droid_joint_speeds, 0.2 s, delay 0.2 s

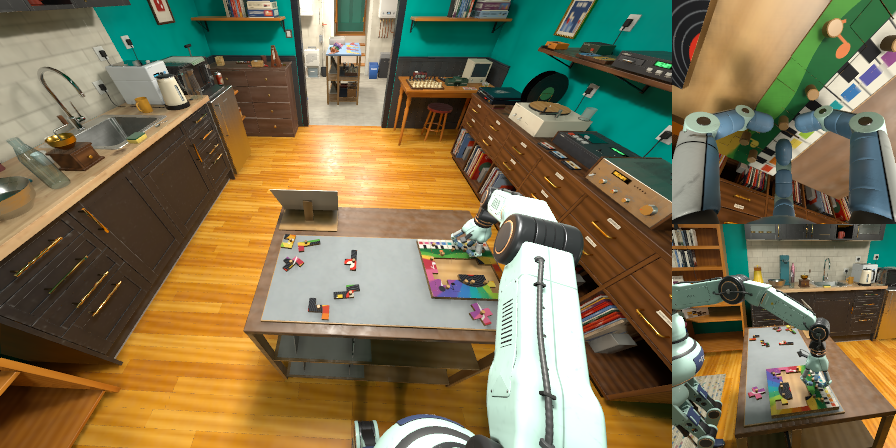R joints 24 68 46 2 61 -31, 619 -289 851, 1 -2 -100, 99 11 1, 25, tips 0 -21 132, 18 10 132, -18 10 132. Torso joints 309. Base. Camera 50 212 1563, 70 2 -72, 3 -100 0

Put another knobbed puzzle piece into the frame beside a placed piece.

[-0.29, -0.54, 1.06, 0.01, -0.50, 0.59, 0.82, 0.000, 0.000, 0.000, 0.000, 0.000, 0.000, 0.000, 0.000, 0.000, 0.000, 0.000, 0.000, 0.00]
